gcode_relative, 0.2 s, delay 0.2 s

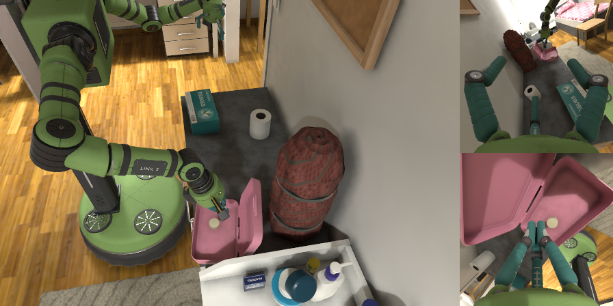R 416 -515 81, 34 -6 -94, -59 -79 -17, 5. L 490 118 307, -10 -99 -7, -99 10 5, 102. Camera 353 -995 895, 11 65 -76, 99 -17 0

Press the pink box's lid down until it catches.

T1 G91 G1 X33.5 Y-15.6 Z26.0 A0.0 B-0.4 C-1.2 S7.3
